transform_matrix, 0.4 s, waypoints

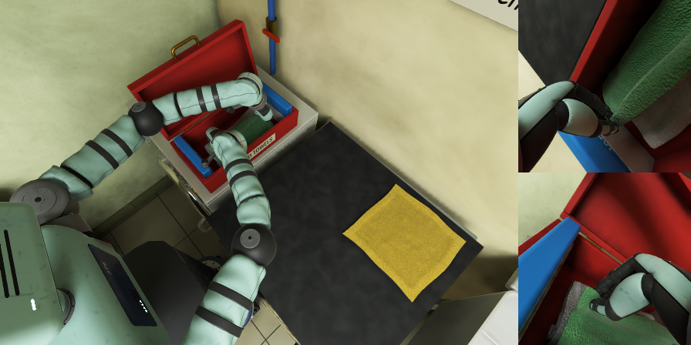R 482 263 940, -5 21 -98, 26 95 19, 2, tips 12 27 104, 19 41 105, 4 42 107. L 687 254 940, 31 62 -72, -24 79 57, 3, tips 13 -33 106, 18 -47 105, 3 -50 105. Base. Camera 321 -226 1693, 24 37 -90, 75 -66 -7
right matrix: -0.964 0.259 -0.050 0.482 0.244 0.946 0.213 0.263 0.102 0.193 -0.976 0.940; gripper: 0.002; thumb: 0.012 0.027 0.104; index: 0.019 0.041 0.105; middle: 0.004 0.042 0.107
left matrix: -0.918 -0.243 0.314 0.687 0.002 0.788 0.616 0.254 -0.397 0.566 -0.723 0.940; gripper: 0.003; thumb: 0.013 -0.033 0.106; index: 0.018 -0.047 0.105; middle: 0.003 -0.050 0.105
base: 0.000 0.000 0.000

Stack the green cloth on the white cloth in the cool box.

right matrix: -0.970 0.228 0.080 0.481 0.241 0.932 0.270 0.298 -0.013 0.282 -0.959 0.910; gripper: 0.000; thumb: 0.014 0.041 0.100; index: 0.017 0.033 0.101; middle: 0.004 0.035 0.103
left matrix: -0.908 -0.295 0.298 0.688 0.001 0.709 0.705 0.288 -0.420 0.641 -0.643 0.910; gripper: 0.000; thumb: 0.014 -0.050 0.099; index: 0.017 -0.037 0.102; middle: 0.004 -0.045 0.103
base: 0.000 0.001 0.000
